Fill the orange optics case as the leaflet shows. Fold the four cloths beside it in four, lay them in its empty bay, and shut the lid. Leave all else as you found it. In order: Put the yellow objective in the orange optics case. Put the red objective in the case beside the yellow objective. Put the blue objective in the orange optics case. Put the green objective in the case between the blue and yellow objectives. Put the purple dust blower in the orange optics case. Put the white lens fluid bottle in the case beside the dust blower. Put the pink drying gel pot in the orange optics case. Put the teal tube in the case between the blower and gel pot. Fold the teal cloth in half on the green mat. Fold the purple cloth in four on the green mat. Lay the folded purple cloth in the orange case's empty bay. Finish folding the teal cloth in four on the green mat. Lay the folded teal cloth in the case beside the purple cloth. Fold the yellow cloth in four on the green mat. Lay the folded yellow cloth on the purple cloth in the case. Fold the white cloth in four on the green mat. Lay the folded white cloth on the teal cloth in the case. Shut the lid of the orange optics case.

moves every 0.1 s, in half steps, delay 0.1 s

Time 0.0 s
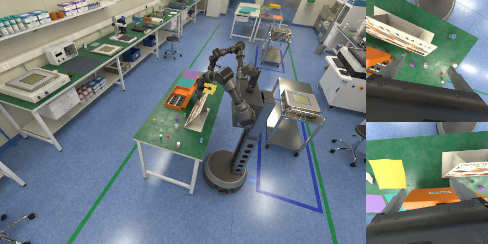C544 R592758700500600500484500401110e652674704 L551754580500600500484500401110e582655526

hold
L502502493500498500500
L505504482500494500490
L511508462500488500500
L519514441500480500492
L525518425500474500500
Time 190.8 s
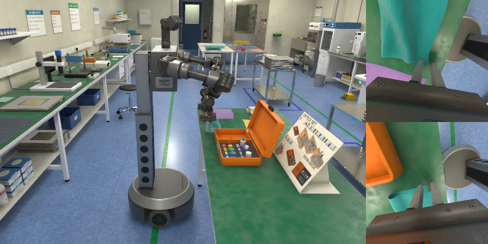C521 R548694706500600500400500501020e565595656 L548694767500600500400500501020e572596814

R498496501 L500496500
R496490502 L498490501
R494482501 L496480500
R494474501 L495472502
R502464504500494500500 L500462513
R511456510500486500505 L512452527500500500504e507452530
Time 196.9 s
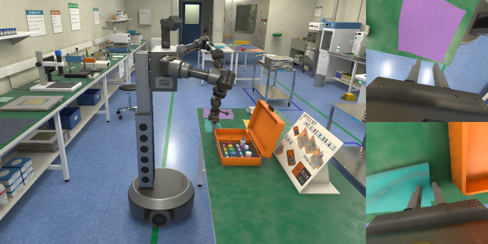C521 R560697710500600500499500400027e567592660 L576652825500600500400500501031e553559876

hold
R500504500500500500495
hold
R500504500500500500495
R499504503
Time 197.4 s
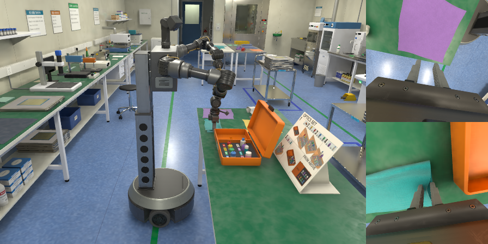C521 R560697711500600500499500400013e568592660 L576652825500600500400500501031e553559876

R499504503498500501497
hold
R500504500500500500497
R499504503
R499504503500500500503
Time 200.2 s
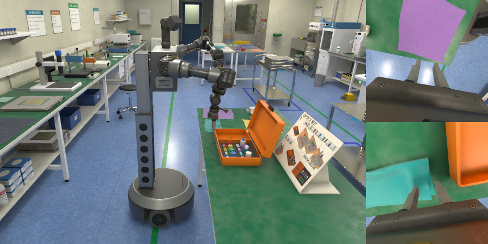C521 R558692710500600502499502400042e567589658 L576652826500600500400500501031e553559876

R484514494508500498500
R490518498
R497518499
R501516502
R499516503
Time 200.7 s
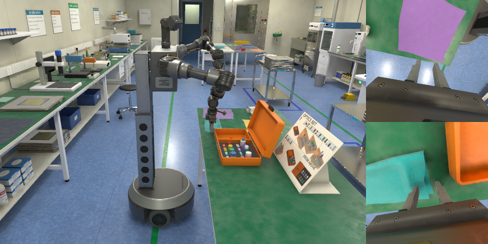C521 R555695709500600507499507400042e565592653 L576652825500600500400500501031e553559876

R500512500
hold
R499506498
hold
hold
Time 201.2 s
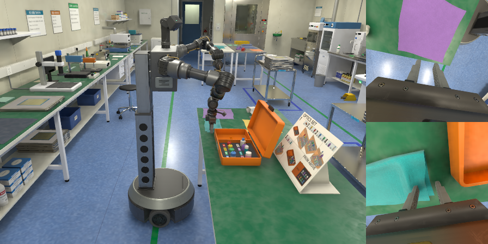C521 R555697709501600506499506400042e565594654 L575652826500600500400500501031e553559876

R500506500501500502495
R501506502501500502491
hold
R500504509504500498491
hold
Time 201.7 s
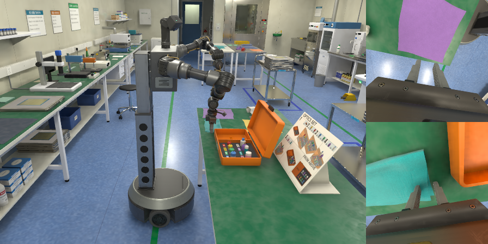C521 R555697709500600506499506400029e565594654 L575652825500600500400500501031e553559876

R500504504503500501496
R499504507
R500504504500500500495
R499504507
R500504504500500500495
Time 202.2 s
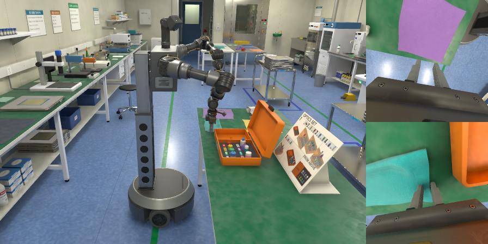C521 R555697710500600507500507400020e565594655 L576652825500600500400500501031e553559876

R501504506
R499506507500500500494
L500500500
R499506507503500501495
R500506509
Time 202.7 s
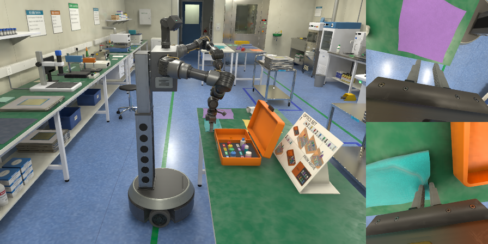C521 R556697710501600506500506400011e566594656 L576652825500600500400500501031e553559876

R497506508501500502495
hold
R497506503
hold
hold
hold
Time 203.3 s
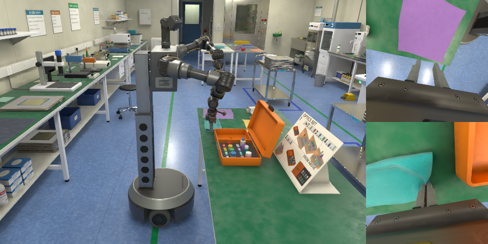C521 R556697712500600507500507400003e566594656 L575652825500600500400500501031e553559876

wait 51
R499504503
R498502505
R499500507
R500496509
R499494507
R498494505
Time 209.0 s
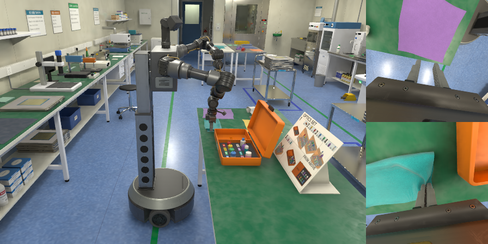C521 R555696713500600507500507400002e566594657 L576652825500600500400500501031e553559876

R500494504
R501492506
R501492506
R501494506
R501494506
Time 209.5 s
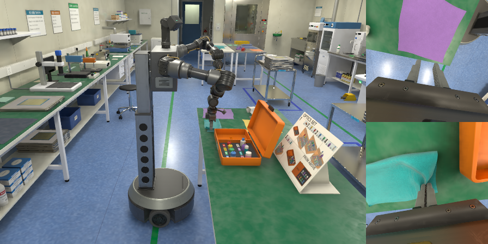C521 R555694714500600507500507400002e567593659 L576652825500600500400500501031e553559876

R499492507
R499492507
R501494506
R501494506
R501494506
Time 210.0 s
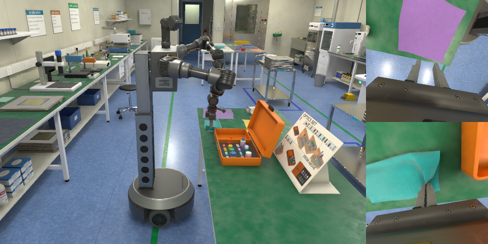C521 R555693716500600507500507400002e568591660 L576652825500600500400500501031e553559876

R498494505
R498492505
R501492506
R502492508
R500492509
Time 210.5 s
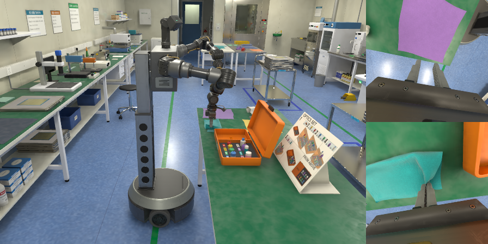C521 R555691718500600507500507400002e568590662 L576652825500600500400500501031e553559876

R500492509
R499492507
R499492507
R500492509
R500492509
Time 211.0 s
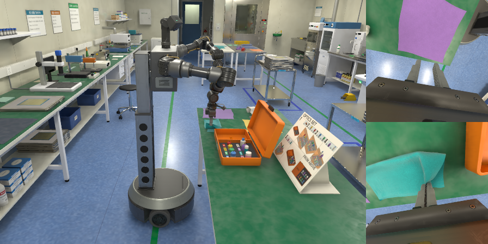C521 R555689720500600507500507400002e569589664 L576652825500600500400500501031e553559876

R500492509
R500492509
R501492506e503488512
R501492506
R502490508
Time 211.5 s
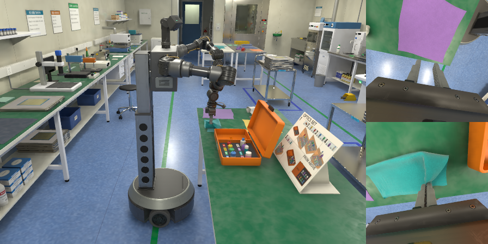C521 R555686722500600507500507400002e570587666 L576652825500600500400500501031e553559876

R500492509
R500492509
R499492507
R499492507
R499492507
